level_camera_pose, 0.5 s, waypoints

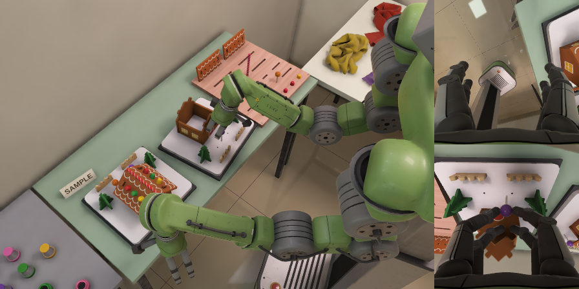R 3 1001 750, -22 97 13, -48 1 -87, 19, tips 18 -18 147, 18 17 146, -18 13 145, -18 -11 145. L -112 964 315, 0 100 0, -43 0 90, 126, tips 18 74 147, 18 -74 147, -18 -74 147, -18 74 147. Base. Camera 1100, 0 83 56, 100 0 0
R501750438478597513452501413019t500500500i500500500m500500500r500500500 L472741329500600500457500590126t500500500i500500500m500500500r500500500 B500500500

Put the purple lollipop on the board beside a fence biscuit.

R499754436478596514448500414004t500503499i500495498
